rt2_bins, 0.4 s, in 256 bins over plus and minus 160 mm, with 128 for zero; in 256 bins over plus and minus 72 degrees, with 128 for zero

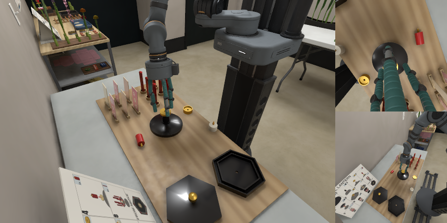R 516 63 122, 5 23 -97, 96 26 11, 66. Base. Camera 808 582 594, -39 -67 -63, -85 53 -3

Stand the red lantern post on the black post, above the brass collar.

0 194 147 126 115 130 130 124 128 128 128
